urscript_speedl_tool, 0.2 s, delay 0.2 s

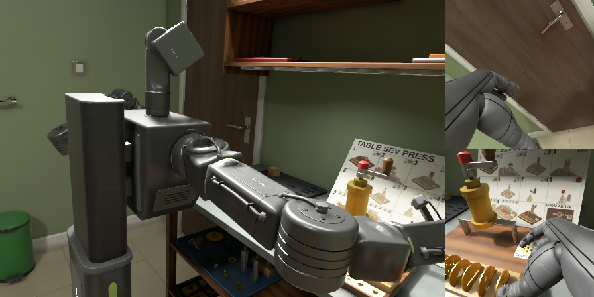R 400 337 585, -46 70 54, 76 0 65, 42, tips 12 2 104, 13 77 105, 6 37 61, -8 34 53, -18 33 48. L -338 251 1401, 16 94 30, -44 34 -83, 81, tips 13 10 103, 18 -89 104, 3 -90 105, -11 -90 102, -24 -88 86. Base. Camera 1304, 1 24 97, 100 -6 0

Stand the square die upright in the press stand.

speedl(in_tool([0.002, -0.002, -0.001, 0.00, 0.00, 0.00]), a=5) # right
rq_move(121) # right
set_thumb([0.000, 0.000, 0.000]) # right
set_index([0.000, 0.000, 0.000]) # right
set_middle([0.000, 0.000, 0.000]) # right
set_ring([0.001, -0.001, 0.005]) # right
set_little([-0.003, 0.000, 0.005]) # right
speedl(in_tool([0.000, 0.000, 0.000, 0.00, 0.00, 0.00]), a=5) # left
rq_move(0) # left
set_thumb([0.000, 0.000, 0.000]) # left
set_index([0.000, 0.000, 0.000]) # left
set_middle([0.000, 0.000, 0.000]) # left
set_ring([0.000, 0.000, 0.000]) # left
set_little([0.000, 0.000, 0.000]) # left
set_base([0.000, 0.000, 0.00])
